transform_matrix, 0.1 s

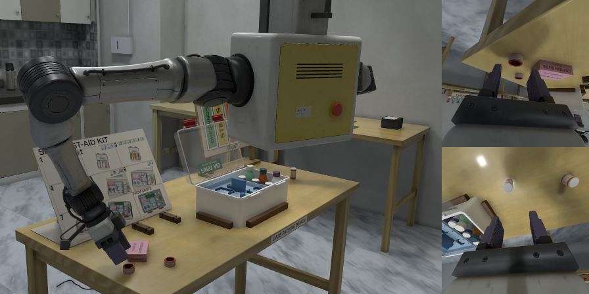R 483 -353 178, 0 0 -100, 18 -98 0, 50. L 123 432 55, -22 -45 -87, 90 -44 0, 50. Base. Camera -896 827 588, 81 -54 -23, -55 -83 3
right matrix: 0.985 0.175 -0.004 0.483 0.175 -0.985 0.004 -0.353 -0.003 -0.005 -1.000 0.178; gripper: 0.050
left matrix: 0.386 0.896 -0.220 0.123 0.776 -0.444 -0.449 0.432 -0.500 0.003 -0.866 0.055; gripper: 0.050
base: 0.000 0.000 0.000

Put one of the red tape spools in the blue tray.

right matrix: 0.985 0.175 -0.004 0.483 0.175 -0.985 0.004 -0.353 -0.003 -0.004 -1.000 0.178
left matrix: 0.385 0.896 -0.220 0.119 0.776 -0.443 -0.449 0.424 -0.500 0.002 -0.866 0.041; gripper: 0.045
